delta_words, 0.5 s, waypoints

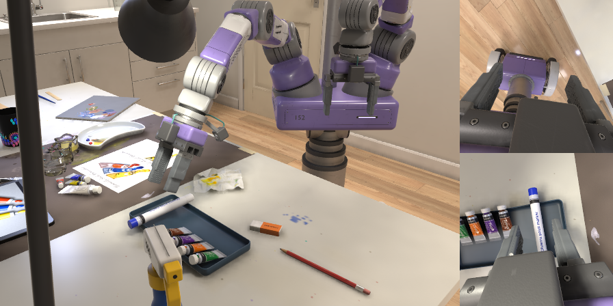R -139 400 746, -39 85 -36, -68 0 73, 45. L 282 334 979, 0 100 0, -100 0 4, 94. Camera 489, -1 41 91, 100 2 0

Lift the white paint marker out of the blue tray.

R left 7 down 54 near 5 L right 0
